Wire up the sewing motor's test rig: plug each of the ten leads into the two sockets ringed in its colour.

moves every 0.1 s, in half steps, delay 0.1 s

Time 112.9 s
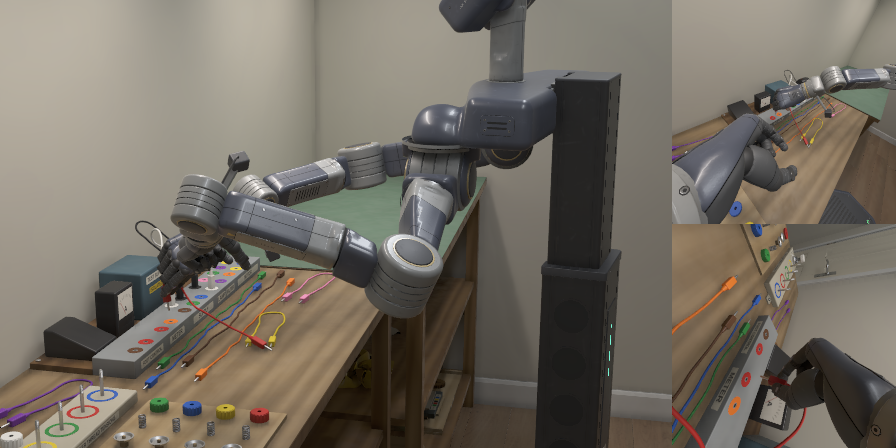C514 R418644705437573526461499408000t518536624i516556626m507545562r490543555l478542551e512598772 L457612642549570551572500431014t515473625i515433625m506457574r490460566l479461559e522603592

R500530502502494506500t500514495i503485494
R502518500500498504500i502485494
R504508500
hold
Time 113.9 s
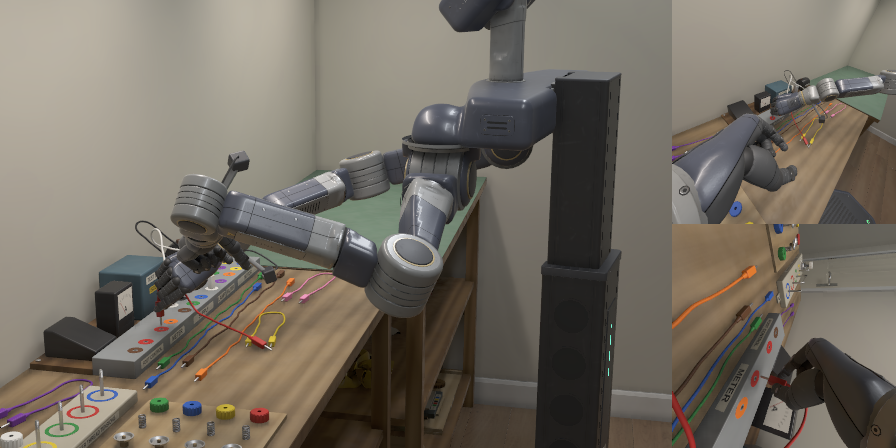C514 R416651705430568523467499406001t518535624i516556626m507545562r490543555l478542551e513602772 L457612642549570551572500431014t515473625i515433625m506457574r490460566l479461559e522603592

R506506500512500510500
R506506502510500508500
R506506502506500506500t499514495
R504504502
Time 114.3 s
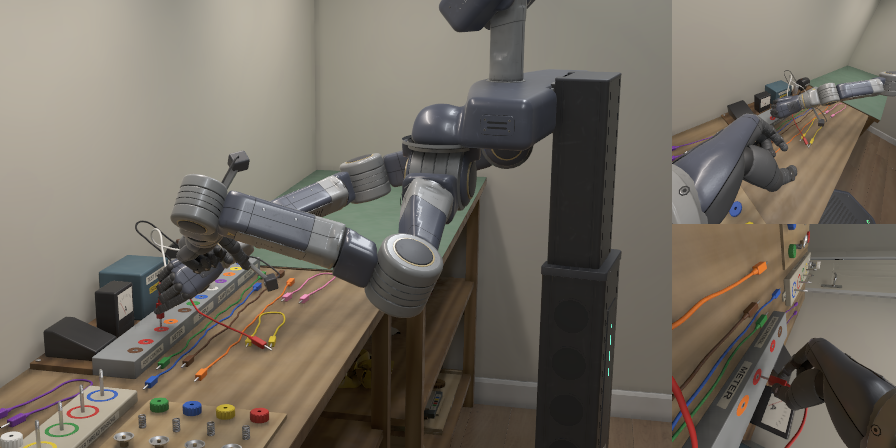C514 R416652705426562528467504406001t518535624i516556626m507545562r490543555l478542551e514604771 L457612642549570551572500431014t515473625i515433625m506457574r490460566l479461559e522603592

R502508502
R502510500
R504506500
hold
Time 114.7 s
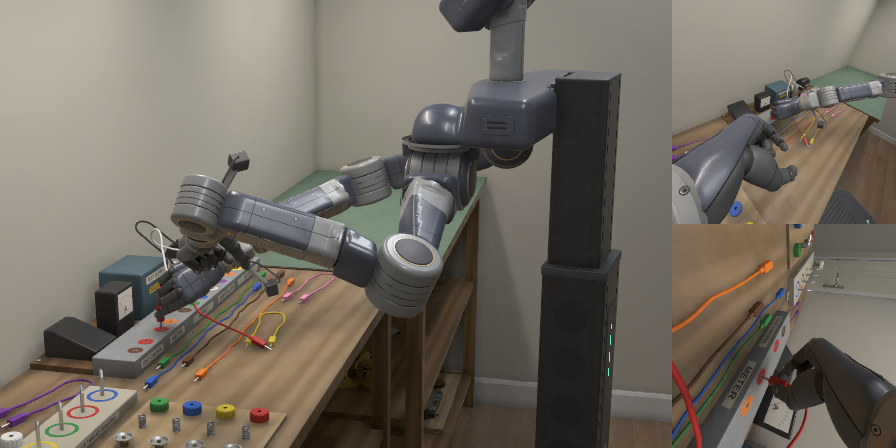C514 R416654705426560529467504406001t517535624i516556626m507545562r490543555l478542551e514605771 L457612642549570551572500431014t515473625i515433625m506457574r490460566l479461559e522603592

hold
hold
hold
hold
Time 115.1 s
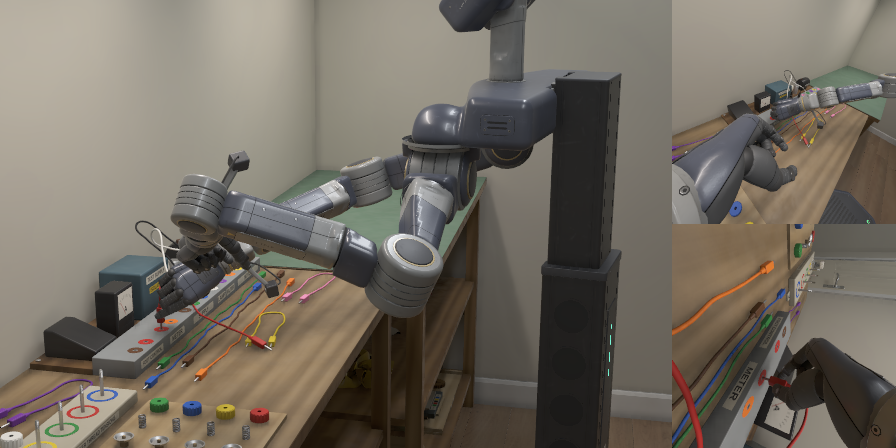C514 R416654705426560529467504406001t517535624i516556626m507545562r490543555l478542551e514606771 L457612642549570551572500431014t515473625i515433625m506457574r490460566l479461559e522603592

hold
hold
R502500502
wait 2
R504498502
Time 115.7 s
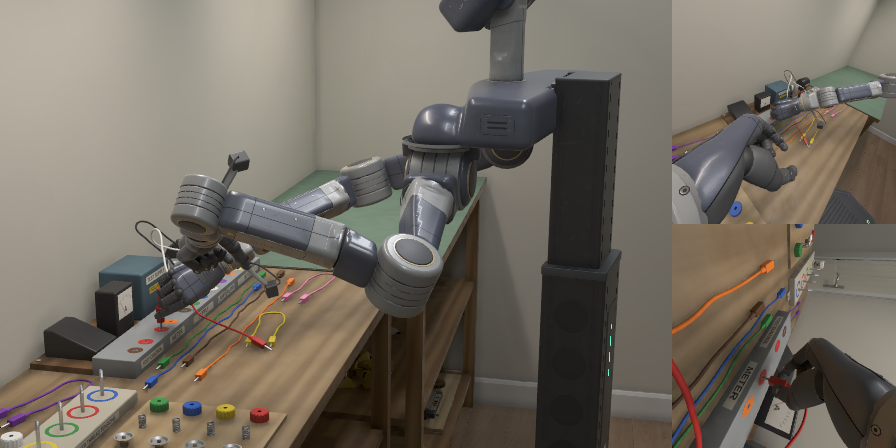C514 R416654705426560529467504406001t517535624i516556626m507545562r490543555l478542551e514606771 L457612642549570551572500431014t515473625i515433625m506457574r490460566l479461559e522603592

R502500504498500490500t501521493i504478491m500500501r500500501
R500504506496502474500t501523491i505476489e490484478
R498506506494502464500t501524491i505475489
R500510506494502460500t502527488i506470485
